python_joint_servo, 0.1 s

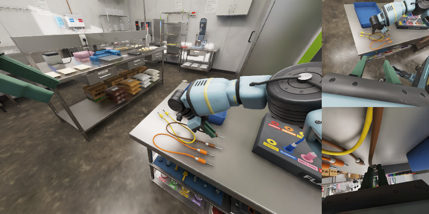R joints 136 8 -130 74 107 -112 -14, 519 -224 911, -31 -73 -61, 92 -39 -1, 13. L joints 141 69 -63 123 123 -78 5, 390 208 1196, 34 -61 -72, -88 -48 0, 46. Torso joints 370. Base. Head 0 37. Camera 214 0 1285, 80 0 -60, 0 -100 0
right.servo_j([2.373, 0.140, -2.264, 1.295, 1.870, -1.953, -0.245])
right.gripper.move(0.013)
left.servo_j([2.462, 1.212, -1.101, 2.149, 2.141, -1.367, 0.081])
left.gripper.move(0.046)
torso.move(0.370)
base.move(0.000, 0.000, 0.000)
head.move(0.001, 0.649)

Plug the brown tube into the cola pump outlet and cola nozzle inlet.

right.servo_j([2.472, 0.197, -2.205, 1.347, 1.910, -1.974, -0.254])
right.gripper.move(0.000)
left.servo_j([2.465, 1.210, -1.100, 2.147, 2.142, -1.369, 0.083])
head.move(-0.002, 0.649)
